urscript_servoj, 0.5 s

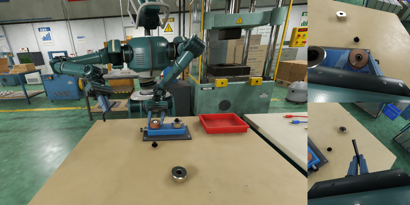R joints 68 73 -78 125 -131 45 -169, 500 -236 206, 70 30 -65, 65 -65 40, 7. L joints 97 -6 -141 118 -164 76 141, 401 -29 68, 76 -27 -59, -33 -94 0, 55. Torso joints 474. Base. Camera 1091 -115 434, -93 11 -34, 14 99 -5
servoj([1.1869, 1.2786, -1.3565, 2.1815, -2.2866, 0.7773, -2.9581]) # right
rq_move(239) # right
servoj([1.6948, -0.1060, -2.4683, 2.0595, -2.8563, 1.3205, 2.4528]) # left
rq_move(128) # left
set_torso([0.474])
set_base([0.000, 0.000, 0.0000])

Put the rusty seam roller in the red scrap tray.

servoj([1.1861, 1.2795, -1.3565, 2.1829, -2.2887, 0.7767, -2.9567]) # right
rq_move(255) # right
servoj([1.7851, -0.0663, -2.4007, 2.1400, -2.7926, 1.3202, 2.4122]) # left
rq_move(151) # left
